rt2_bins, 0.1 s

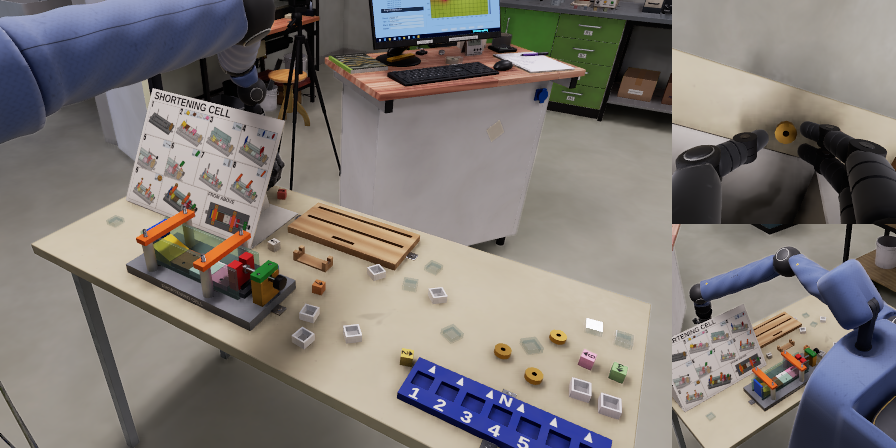R 957 -46 43, 0 -2 -100, 19 -98 2, 37, tips 0 -31 176, 15 29 178, -15 29 178. Base. Camera -103 -865 727, 75 40 -53, 48 -88 2

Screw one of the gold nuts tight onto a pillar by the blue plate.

0 128 128 123 128 128 128 193 128 128 128 128 128 128 128 128 128 128 128 128
